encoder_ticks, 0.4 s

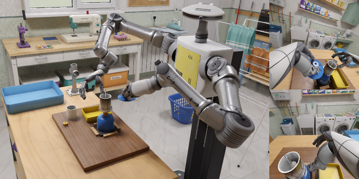R joints 93 66 -94 114 -128 36 -67, 615 -91 206, 8 58 -81, 99 -12 1, 75, tips 11 5 134, 25 97 135, 7 97 135, -11 43 71. L joints 44 68 -25 136 -123 65 -76, 508 112 298, 17 -74 -65, -97 -22 -1, 10, tips 15 -30 134, 17 -65 135, 7 -49 68, -11 -46 61. Torso joints 789. Base. Camera 919 1141 818, -36 -84 -41, -92 38 4
3103,2800,974,3349,592,2457,1283,75,11,5,134,25,97,135,7,97,135,-11,43,71,2551,2823,1769,3600,653,2783,1185,10,15,-30,134,17,-65,135,7,-49,68,-11,-46,61,789,0,0,2048

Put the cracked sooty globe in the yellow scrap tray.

3042,2869,1083,3471,519,2449,1418,76,11,6,134,26,97,135,7,98,135,-11,43,71,2553,2822,1768,3599,655,2785,1183,0,16,-36,133,18,-60,133,7,-48,70,-11,-46,61,789,0,0,2048
